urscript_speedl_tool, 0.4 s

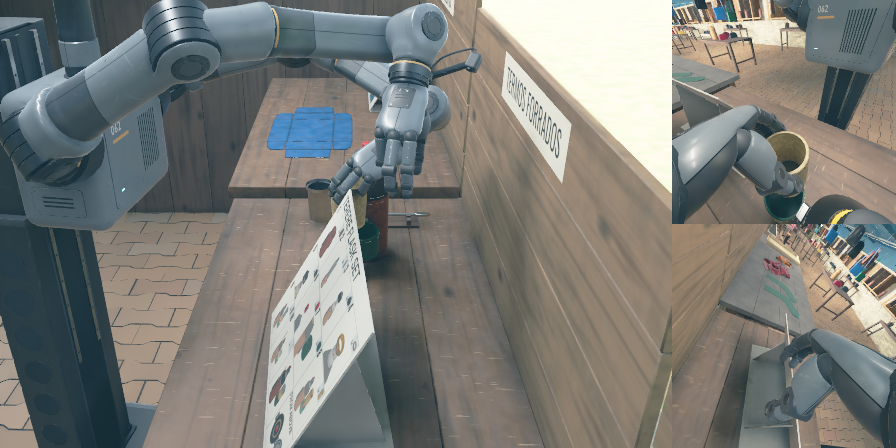R 107 402 938, 5 100 1, -39 3 -92, 64, tips 16 7 123, 27 87 125, 6 87 125, -13 41 66. L 21 542 1211, -39 85 35, 62 -4 78, 62, tips 17 -7 124, 27 -85 125, 6 -86 124, -14 -43 57. Base. Camera 750, 0 46 89, 100 1 0

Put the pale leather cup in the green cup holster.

speedl(in_tool([0.000, 0.000, 0.000, 0.00, 0.00, 0.00]), a=5) # right
rq_move(86) # right
set_thumb([0.000, 0.000, 0.000]) # right
set_index([0.000, 0.000, 0.000]) # right
set_middle([0.000, 0.000, 0.000]) # right
set_ring([0.000, 0.000, 0.000]) # right
speedl(in_tool([-0.031, 0.030, 0.002, -0.05, 0.00, 0.09]), a=5) # left
rq_move(129) # left
set_thumb([0.000, 0.000, 0.000]) # left
set_index([0.000, 0.000, 0.000]) # left
set_middle([0.000, 0.000, 0.000]) # left
set_ring([0.000, 0.000, 0.000]) # left
set_base([0.000, 0.000, 0.000])
